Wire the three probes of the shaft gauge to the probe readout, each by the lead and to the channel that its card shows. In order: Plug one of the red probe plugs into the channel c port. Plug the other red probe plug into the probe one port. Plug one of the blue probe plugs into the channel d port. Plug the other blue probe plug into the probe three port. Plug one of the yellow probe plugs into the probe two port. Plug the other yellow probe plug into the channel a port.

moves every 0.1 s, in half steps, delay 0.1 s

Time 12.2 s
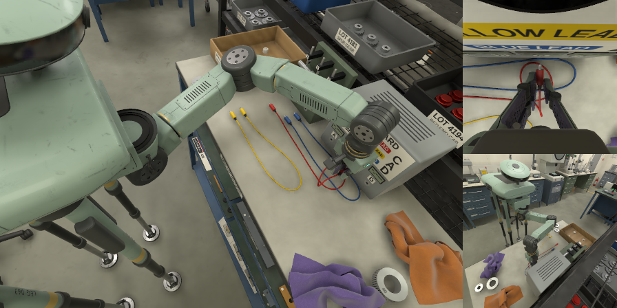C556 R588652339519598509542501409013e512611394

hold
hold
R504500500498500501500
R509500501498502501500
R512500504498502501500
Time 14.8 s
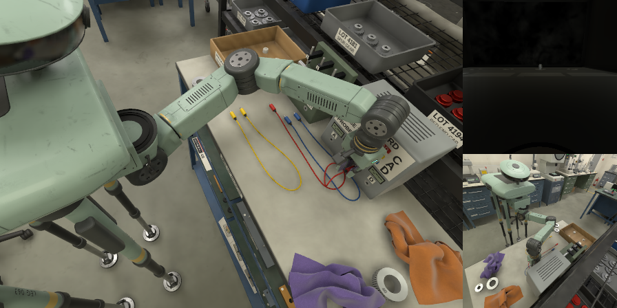C556 R593651341517598507541499409022e514612392

R484458502500494496500
R473446512500484489500e472478521
R456450542498474473500e436484558
R444462572497466458500e398496592
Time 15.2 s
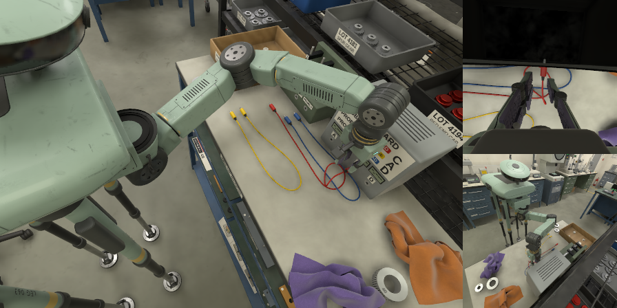C556 R588642342522597508547497412027e511608394

R439476583494464449500
R443486577490466446500
R449496568489468447500
R451498568487466447500
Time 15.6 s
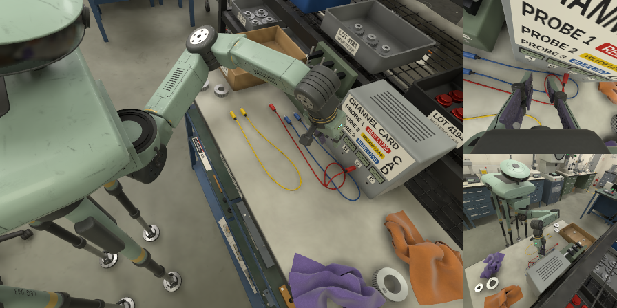C556 R575637360557581514562468429027e482611416

R445500576480456452500e387560553
R444502583473448463500e401560539
R448506584468444489500
R457506578466444513500
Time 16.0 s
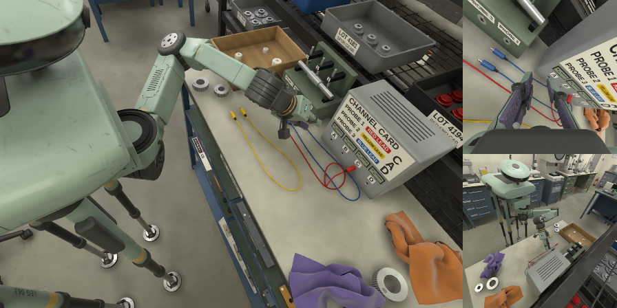C556 R564638377570568524571441461027e461622425

R466508564467450532500
R472508555470454539500
R477510547473460542500e522452485
R480512544474462544500e521440481
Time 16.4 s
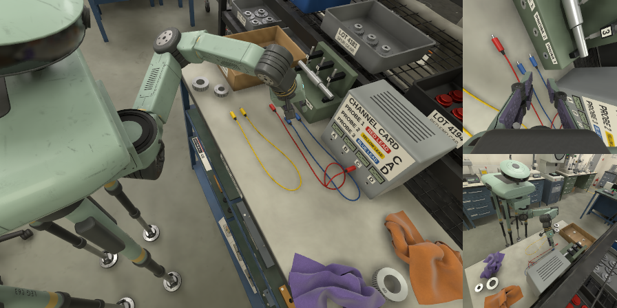C556 R557640389542587526590457500027e463616423

R479516546476462545500e523446481
R478522549476462545500e520450480
R473532553479462540500e516470485
R471536554483464534500
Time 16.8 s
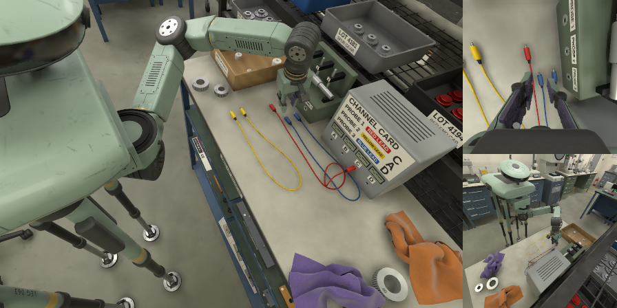C556 R552644399506598516594489531027e466606420

R475534546487474522500
R482528530495488508500
R489516517501496502500
hold
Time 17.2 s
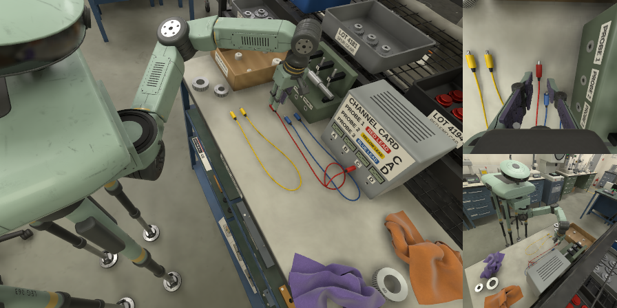C556 R548650406495599511591500543027e466609421

R500502500
R500502500500500500500
hold
hold
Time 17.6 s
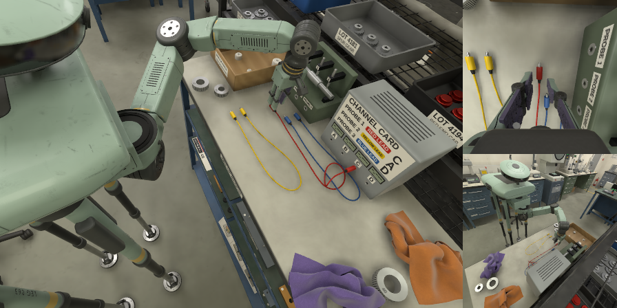C556 R548650406495599511590500543027e466609421

hold
R499514498
R499528498500502500500
R499534498e493508505
R499530498e492496501
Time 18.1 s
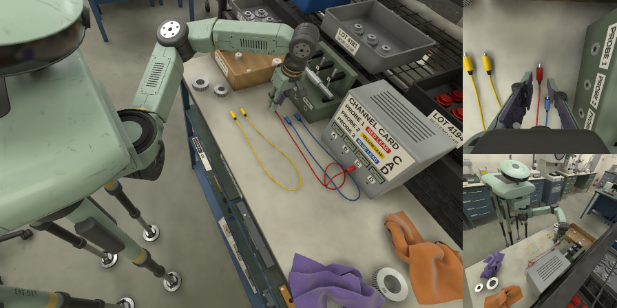C556 R548654406495599511591500542027e465610421

R498522501e491490499
R498516501e495490498
R500510500e495492498
R500504500500500500473
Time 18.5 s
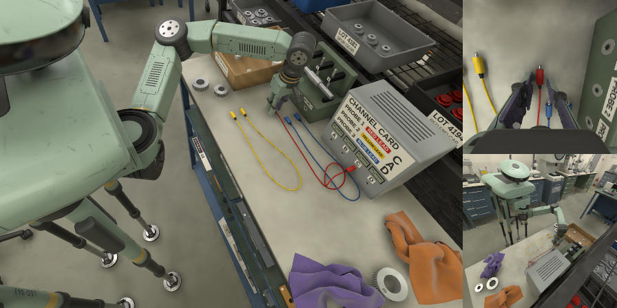C556 R548659406495599511591500542027e464608421

hold
hold
hold
hold
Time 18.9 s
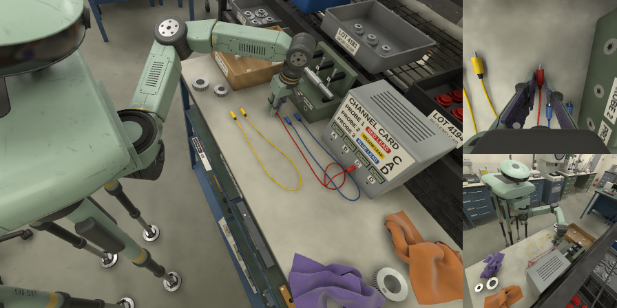C556 R548659406494599511591501542014e464608421

hold
hold
hold
R500498500
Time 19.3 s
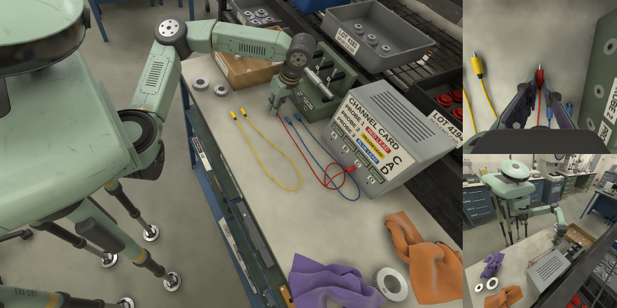C556 R548659406495599511591500542013e464608421

R501480502500506500500
R499458503500518500500
R496442506500544500500
R493436509500570500500
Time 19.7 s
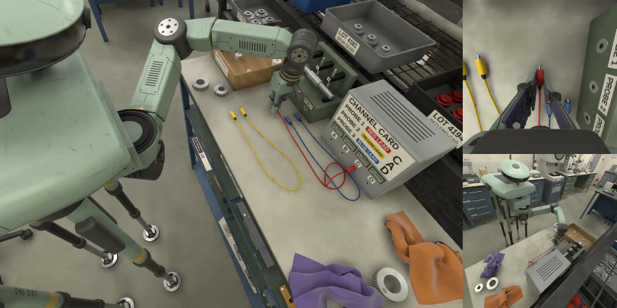C556 R548653406496599511594500533013e463606420

R489442517500584500500
R486450525500588500500
R479472536500588500500e460508508
R475492541500586500500e451500506
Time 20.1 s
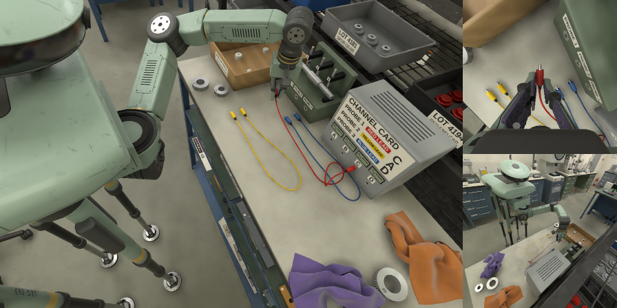C556 R546642410502599512598500481013e459606421

R476510545500588500500
R483522547500588500500
R507540540500582500500
R528546530502572499500
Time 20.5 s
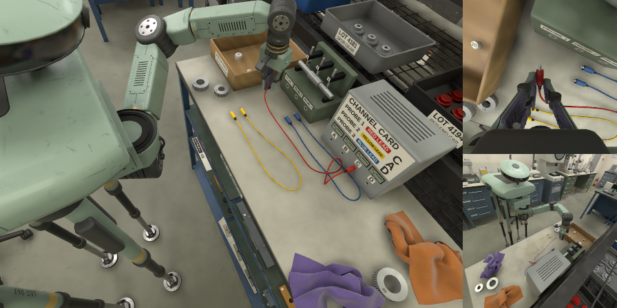C556 R541643419509599508569499427013e450611423

R537536520503544501500
R533518515503516501500
R522504509
R510500505
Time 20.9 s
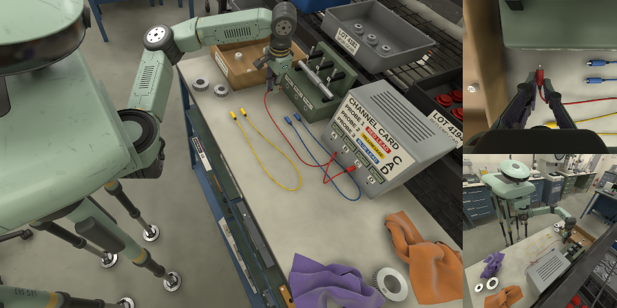C556 R547651424510599505541500409013e455617425

hold
R500500500499500498500
hold
hold
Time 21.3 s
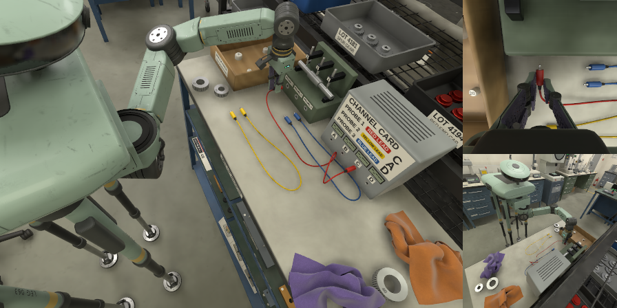C556 R549651424511599505540500409013e456617425

hold
R507500502
R514500503501500502500
R516500503
R514500503
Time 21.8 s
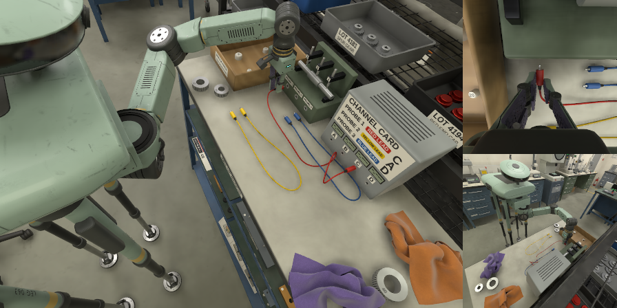C556 R551651425511599505540500408013e458617424

R511498507
R511498507
R513500506
R515500505
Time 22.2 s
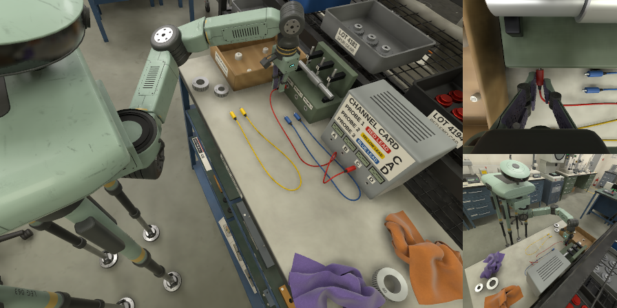C556 R553650426510599505541500409013e461616424

R517500504
R517500506
R517500506
R515500505
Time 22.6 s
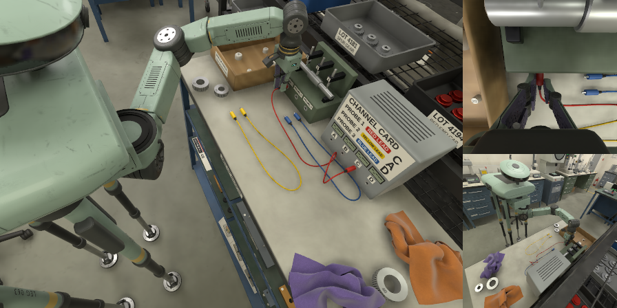C556 R554650427509599505540500409013e463616423

hold
hold
R505500502501500497500
R497500499500500500500
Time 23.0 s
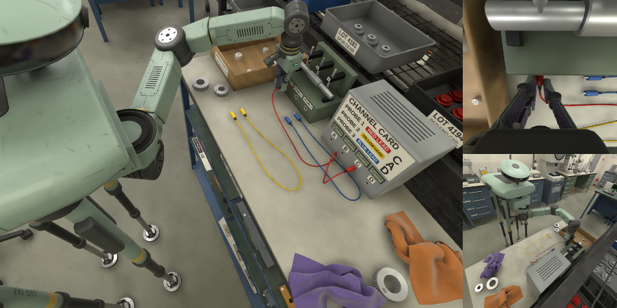C556 R554650427509600504541501409013e463616423

hold
R497500499
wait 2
R499500498501500502514
R500500500
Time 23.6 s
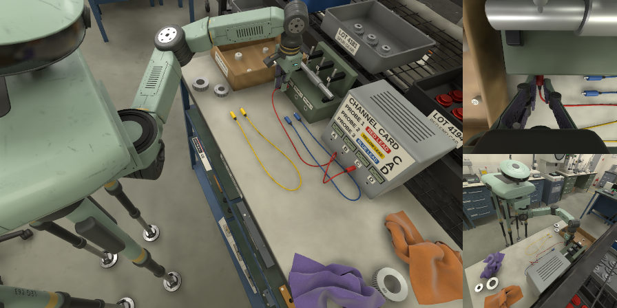C556 R554650427509599505541501409013e463616423

R499490498500500500500
R496474495
R491450493500494500500
R489432489500482500500
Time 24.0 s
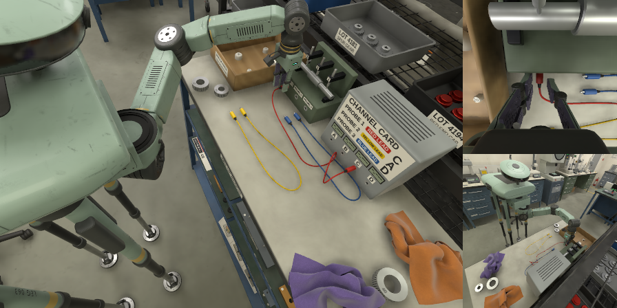C556 R554647426509600505541501409027e462613423

R494428472502456499500
R500440453502432499500
R507462440500418500500
R515482437500414500500
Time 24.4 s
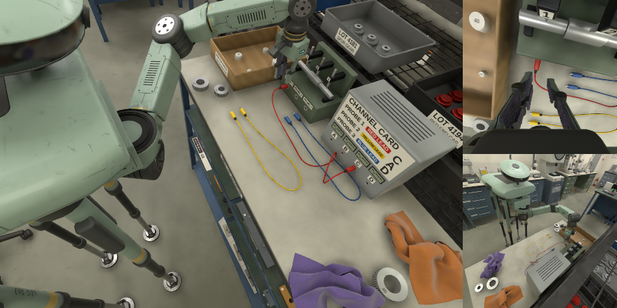C556 R553633419507599509571501429027e465603419

R519502437502414499500
R517514438502414499500
R517528438501414497500
R517540438501414497500
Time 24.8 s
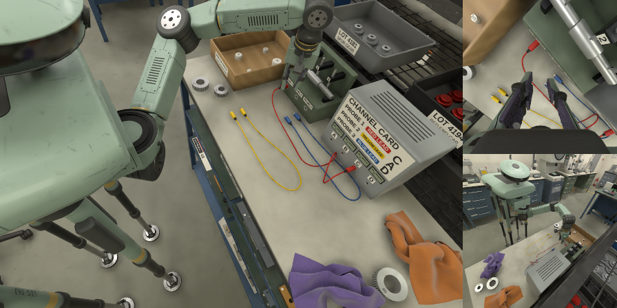C556 R556634406501599512599501484027e471597415

R516558441499418498500
R514566448499428498500
R511558462500452500500
R506538476500476500500
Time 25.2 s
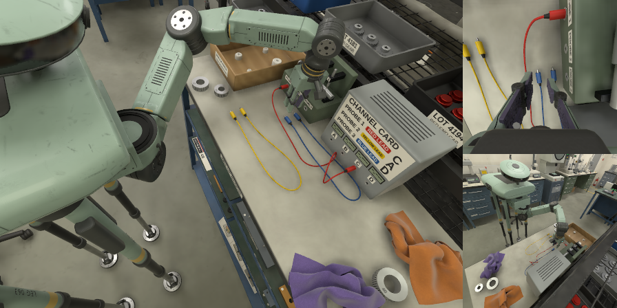C556 R559645395495599512594500534027e476597413

R501520487
R500508496499498498500
hold
hold
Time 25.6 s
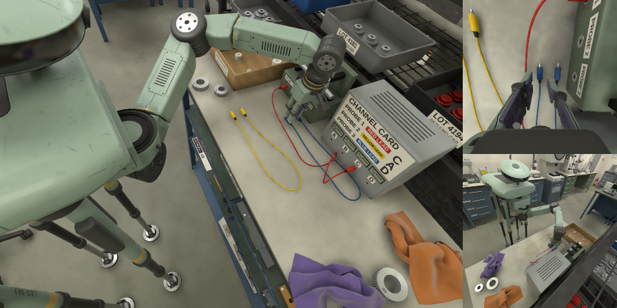C556 R560650392494599511590500544027e478598413

hold
R500514500498498501500
R501530497
R501536497500498500500
R502530499
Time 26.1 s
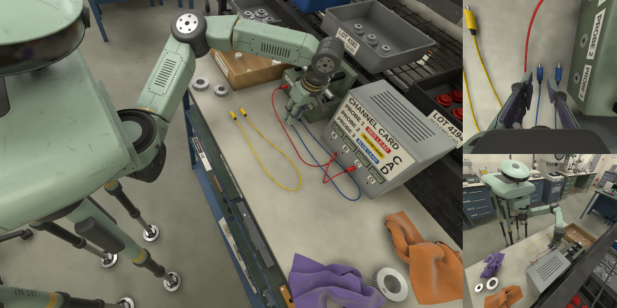C556 R560653392494599510589501545027e478600413

R500522500
R500516500
R500510500
R500504500500500500473
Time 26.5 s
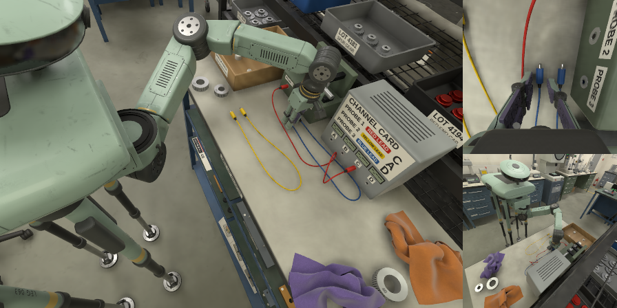C556 R560658391494599511589500545027e479602414

R500502500
hold
hold
hold
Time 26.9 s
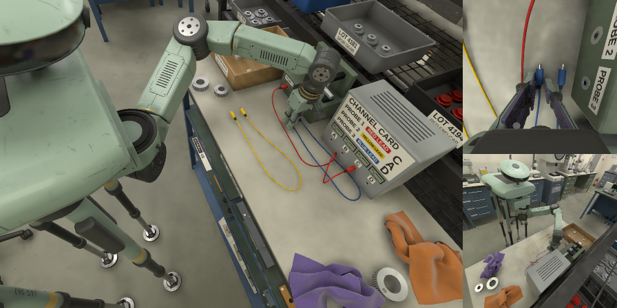C556 R560659391494599511589500545014e479602414

hold
R500496500
R499480496500502500500
R498458488500506500500
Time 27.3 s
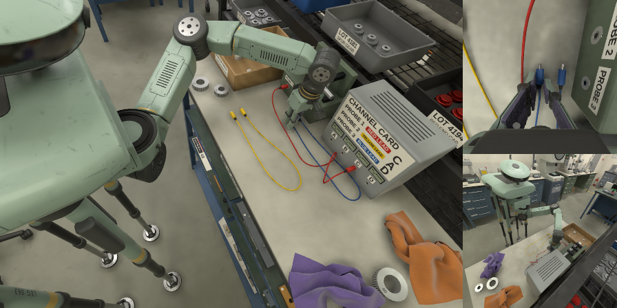C556 R560659391494599511589500545013e479602414

R493432464500518500500
R490422440501532502500
R485428414503546501500
R483452397503552501500
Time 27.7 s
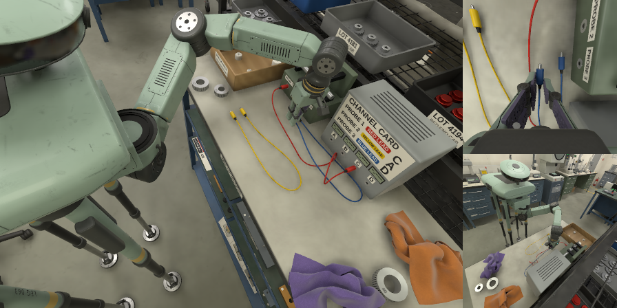C556 R559644382496599512595500530013e479595410

R481474386503558501500e535502485
R482490385503562501500e549520488
R489498380503566501500e556518479
R501502382503566501500
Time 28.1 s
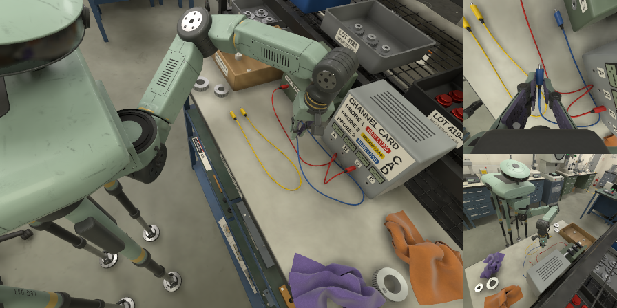C556 R555639362501599515600500492013e485595408

R522504383502568499500
R544504389501570497500
R571506409501568497500
R591508425502564495500
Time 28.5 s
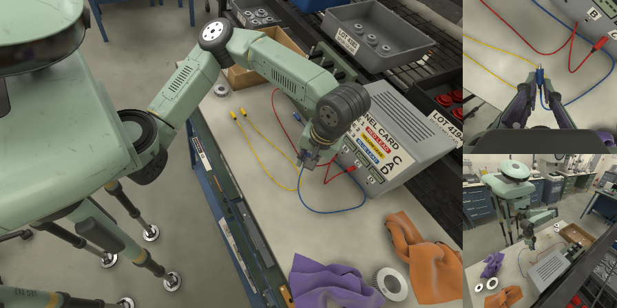C556 R559640338509598515584501446013e500597399

R603516440500558496500
R606524452500552496500
R596542472500542496500
R579558494500532496500
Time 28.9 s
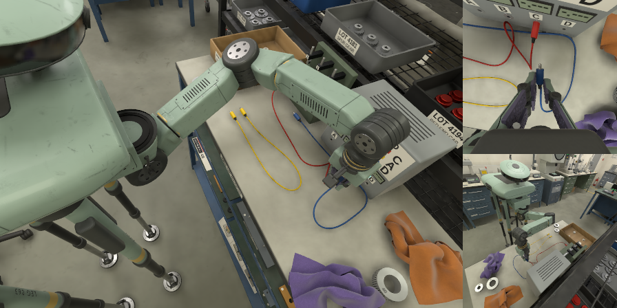C556 R582644323516598510550501414013e517604384

R557546511500518496500
R541522517
R522504513
R509502507
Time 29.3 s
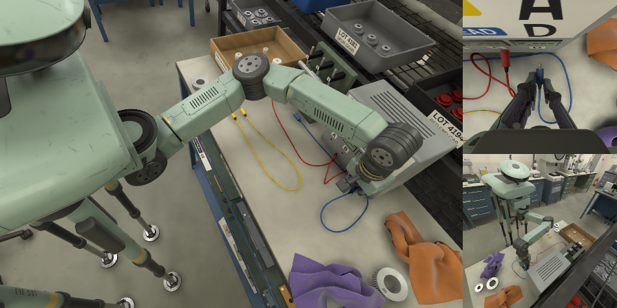C556 R593651324519598508540500408013e520608383

R503500503
hold
hold
hold
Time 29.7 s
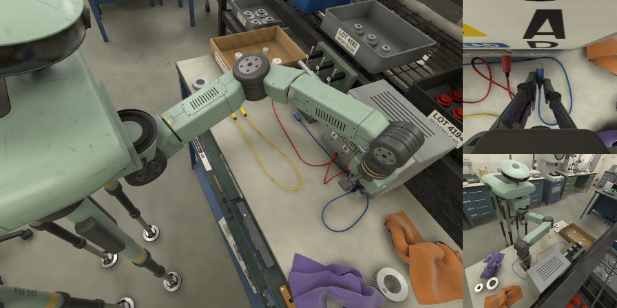C556 R593651325519598509541500409013e520608383

R504500505500498500500
R510500509
R512502510
R514502508
R513500506
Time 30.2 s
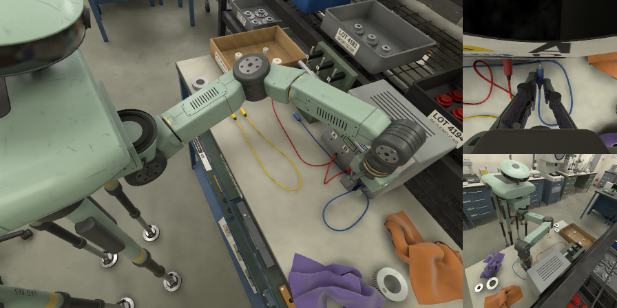C556 R595651326519598509541500409013e520609383

R513498506
R513496506
R514496508
R515496507
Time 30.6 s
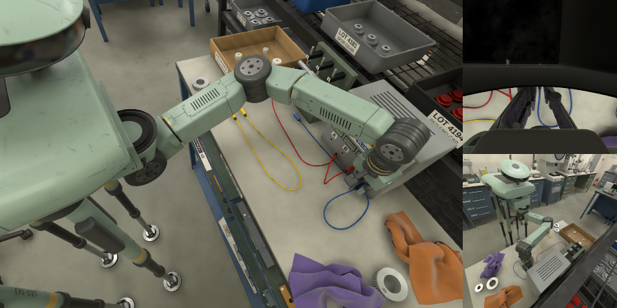C556 R597651327518598508541500409013e521609382

R518496508
R518496508
R515496507
hold
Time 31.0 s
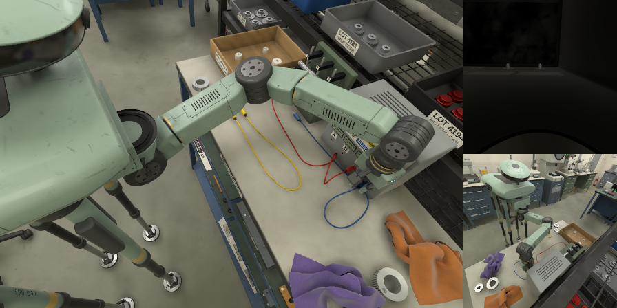C556 R598651328517598508541500409013e521609381

hold
hold
R505500502501500497500
R498500501500500500500
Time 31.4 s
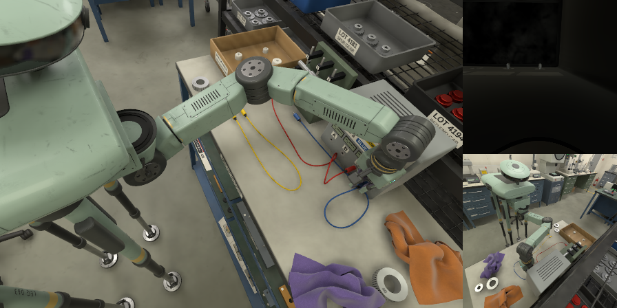C556 R598651328516598508542501409013e522609381

R496500500
hold
hold
R500500500500498500514
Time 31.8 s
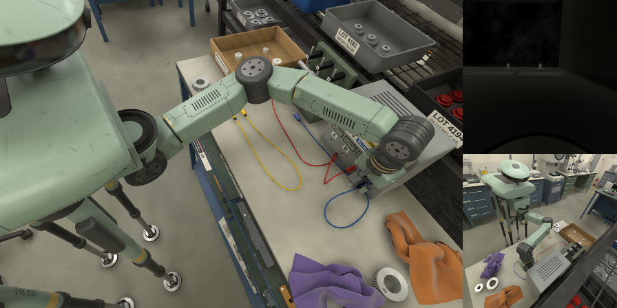C556 R598651328517598508541500409013e521609381

R500496500
R494480500
R483458500
R462434506496490491500
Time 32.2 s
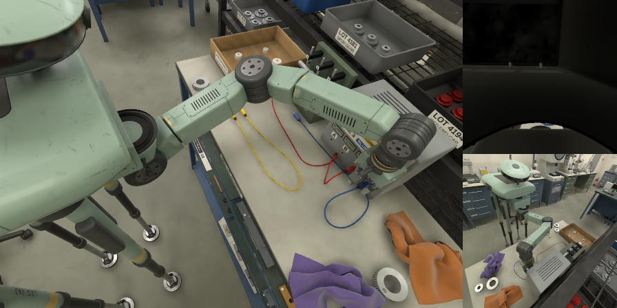C556 R598648328517598508542500409027e521608381

R442420515492480479500
R431430532489472466500
R434454542486468456500
R442476552482468451500e399508600
